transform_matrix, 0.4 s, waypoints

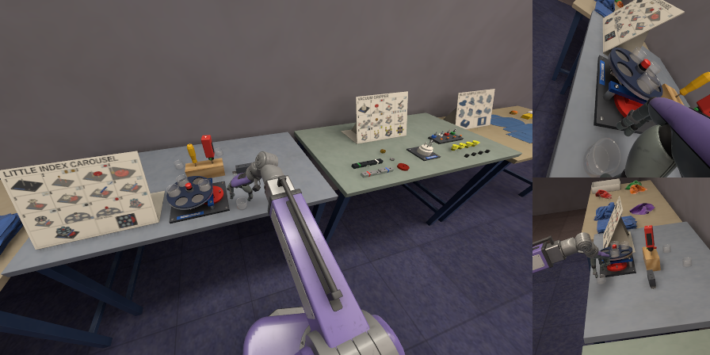R 567 237 61, 0 1 -100, 30 95 1, 62, tips 15 9 122, 23 86 123, 6 86 123, -9 31 78, -18 33 70. Base. Camera 39 165 644, 74 -6 -67, -8 -100 0
matrix: -0.952 0.305 0.003 0.567 0.305 0.952 0.009 0.237 0.000 0.010 -1.000 0.061; gripper: 0.062; thumb: 0.015 0.009 0.122; index: 0.023 0.086 0.123; middle: 0.006 0.086 0.123; ring: -0.009 0.031 0.078; little: -0.018 0.033 0.070
base: 0.000 0.000 0.000

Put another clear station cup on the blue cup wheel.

matrix: -0.950 0.313 0.003 0.566 0.313 0.950 -0.003 0.237 -0.004 -0.001 -1.000 0.047; thumb: 0.015 0.012 0.122; index: 0.023 0.089 0.123; middle: 0.006 0.085 0.123
